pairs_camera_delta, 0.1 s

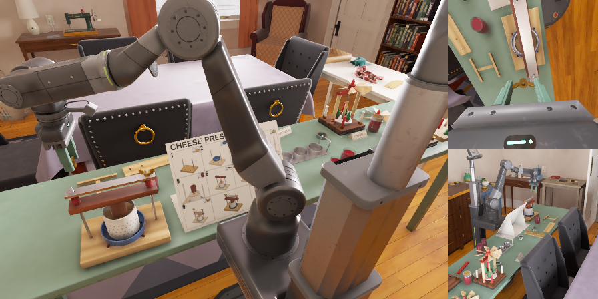R -405 30 704, -1 83 56, 25 55 -80, 45. Base. Camera 731, 1 -83 -56

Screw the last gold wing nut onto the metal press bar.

position x=-5 y=+15 z=-24 rotation rx=-0.4 ry=-0.1 rz=+0.0 grip=-10 | base forward=+0 left=+0 turn_left=+0.0
